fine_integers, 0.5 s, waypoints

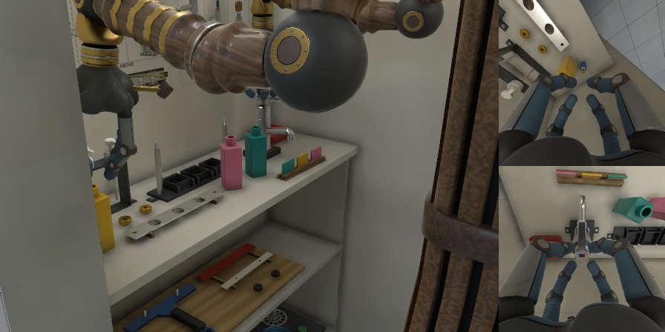R 617 -233 1046, 0 0 -100, 67 75 0, 41, tips 0 -31 179, 31 0 179, 0 29 179, -29 0 179. L 468 403 1045, 8 10 -99, -97 -20 -10, 35, tips 0 27 179, 27 0 179, 0 -27 179, -27 0 179. Base. Camera -252 820 1354, 61 -70 -37, -75 -66 -1
61709,-23286,104575,11189,29328,-19,4082,0,-3100,17859,3076,3,17879,1,2943,17924,-2942,3,17922,46773,40317,104516,-23342,18983,12,3483,0,2725,17914,2720,9,17899,1,-2718,17897,-2684,12,17887,0,0,0

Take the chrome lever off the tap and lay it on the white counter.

61615,-23258,103064,11088,29402,-19,2998,0,-2254,17863,2069,2,17896,1,2709,17870,-2592,1,17916,46755,40335,104515,-23375,18948,-4,3471,0,2742,17954,2749,0,17912,0,-2754,17912,-2760,-1,17910,-45,44,6
